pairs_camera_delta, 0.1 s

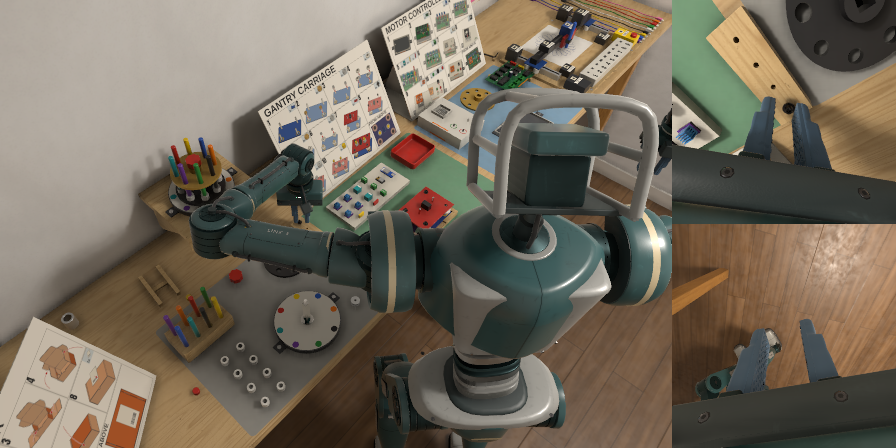R 813 -146 1353, -1 62 78, 96 22 -17, 30. L -89 -17 1352, -1 62 78, -100 0 -2, 18. Base. Camera 1946, 0 -62 -78

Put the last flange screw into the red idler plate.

R: position x=+0 y=+0 z=+0 | L: position x=-5 y=-1 z=+6 rotation rx=+0.4 ry=-14.3 rz=-18.0 | base forward=+0 left=+0 turn_left=+0.0
